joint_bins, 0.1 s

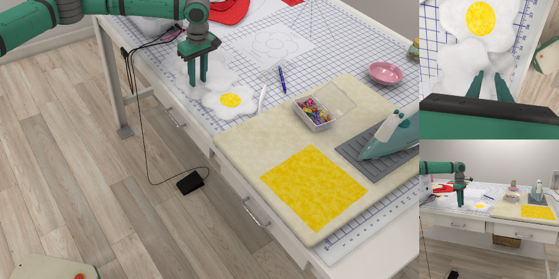R joints 9 86 91 73 94 87 51, 579 -483 915, 1 0 -100, -74 68 -1, 34. Camera -440 -713 1763, 66 12 -74, 20 -98 2

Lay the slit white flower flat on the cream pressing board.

128 129 128 128 128 128 128 67
